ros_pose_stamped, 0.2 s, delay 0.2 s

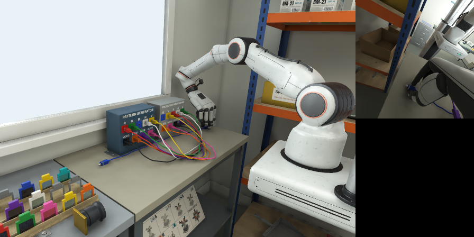R 595 -283 23, -2 -14 -99, -98 19 -1, 7, tips 21 46 177, 22 87 178, 9 62 105, -14 57 94, -30 56 85. Base. Camera 6 783 427, 56 -77 -30, -79 -60 6
pose: {position: {x: 0.5953, y: -0.2827, z: 0.0228}, orientation: {x: 0.637, y: -0.768, z: 0.048, w: 0.051}}
gripper: {position: 0.0072}
thumb: {thumb_x: 0.0210, thumb_y: 0.0456, thumb_z: 0.1769}
index: {index_x: 0.0222, index_y: 0.0865, index_z: 0.1782}
middle: {middle_x: 0.0093, middle_y: 0.0617, middle_z: 0.1050}
ring: {ring_x: -0.0143, ring_y: 0.0574, ring_z: 0.0939}
little: {little_x: -0.0302, little_y: 0.0555, little_z: 0.0846}
base: {forward: 0.0000, left: 0.0000, turn_left: 0.000}

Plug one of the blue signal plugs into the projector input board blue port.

pose: {position: {x: 0.5953, y: -0.2821, z: 0.0182}, orientation: {x: 0.637, y: -0.768, z: 0.049, w: 0.050}}
gripper: {position: 0.0000}
thumb: {thumb_x: 0.0219, thumb_y: 0.0518, thumb_z: 0.1768}
index: {index_x: 0.0229, index_y: 0.0817, index_z: 0.1781}
middle: {middle_x: 0.0092, middle_y: 0.0622, middle_z: 0.1044}
ring: {ring_x: -0.0144, ring_y: 0.0575, ring_z: 0.0934}
little: {little_x: -0.0303, little_y: 0.0558, little_z: 0.0850}
